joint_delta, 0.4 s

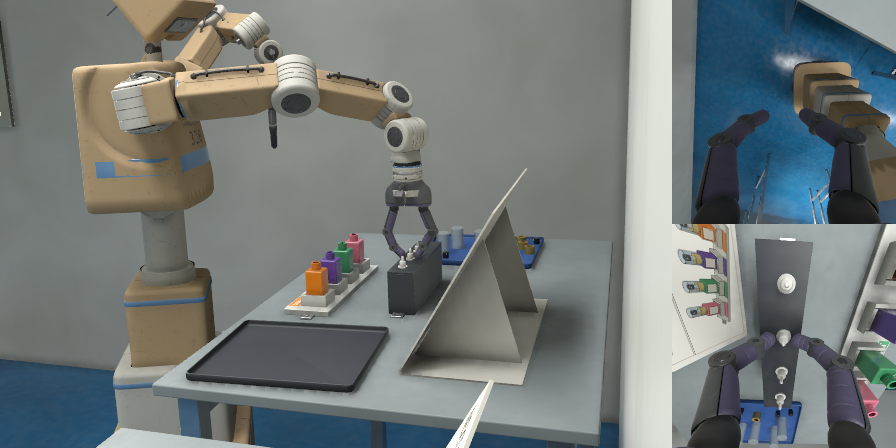R joints 99 8 -135 41 -65 38 -28, 531 -279 952, 0 0 -100, -92 40 0, 19, tips 0 -19 146, 0 17 146. L joints 153 52 -127 136 -76 35 -104, 268 334 1122, 0 0 -100, 0 -100 0, 34, tips 0 26 146, 0 -25 147. Torso joints 558. Base. Camera 284 -1819 1357, 6 97 -21, 100 -8 -5

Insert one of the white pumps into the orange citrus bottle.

R501500501501499499500501t500500500i500501501 L500500500500500500500501t500500500i500500500 B500500500
